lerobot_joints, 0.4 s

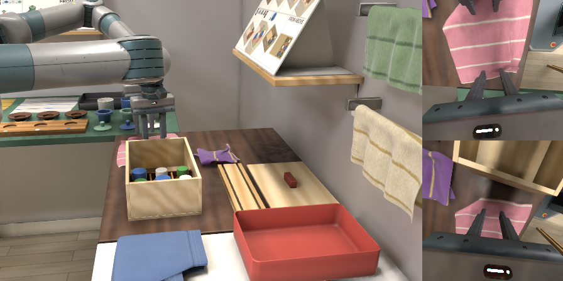R joints 92 -3 -103 86 -88 77 -9, 542 145 37, 1 0 -100, -99 -14 -1, 40. L joints 107 53 -122 119 89 -69 -17, 517 304 45, 0 1 -100, -98 -18 0, 40. Torso joints 630. Base. Camera 476 -1122 532, 18 92 -35, 98 -19 0
{"right_j1.pos": 91.9, "right_j2.pos": -3.0, "right_j3.pos": -103.0, "right_j4.pos": 86.4, "right_j5.pos": -87.9, "right_j6.pos": 76.8, "right_j7.pos": -9.2, "right_grip.pos": 31, "left_j1.pos": 106.7, "left_j2.pos": 53.2, "left_j3.pos": -122.3, "left_j4.pos": 119.1, "left_j5.pos": 89.4, "left_j6.pos": -69.1, "left_j7.pos": -16.5, "left_grip.pos": 31, "t1.pos": 629.7, "forward.pos": 0.0, "left.pos": 0.0, "turn_left.pos": 0.0}

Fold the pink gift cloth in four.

{"right_j1.pos": 90.8, "right_j2.pos": -3.2, "right_j3.pos": -103.7, "right_j4.pos": 85.9, "right_j5.pos": -88.7, "right_j6.pos": 76.1, "right_j7.pos": -9.3, "right_grip.pos": 31, "left_j1.pos": 104.3, "left_j2.pos": 52.7, "left_j3.pos": -122.7, "left_j4.pos": 118.2, "left_j5.pos": 87.4, "left_j6.pos": -67.6, "left_j7.pos": -18.0, "left_grip.pos": 31, "t1.pos": 629.8, "forward.pos": 0.0, "left.pos": 0.0, "turn_left.pos": 0.0}
